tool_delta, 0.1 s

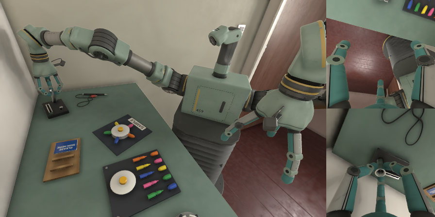R -487 399 644, 0 100 -1, 59 0 -81, 16, tips 0 -17 147, 15 7 146, -13 8 147. L 264 268 260, 0 100 0, -95 0 33, 142, tips 0 82 147, 71 -41 147, -71 -41 147. Base. Camera 1324, 5 57 82, 100 -10 0

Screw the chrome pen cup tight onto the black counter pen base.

R499500500500500574485t500513494i487493492m512490493 L500500500500500500500 B500500500
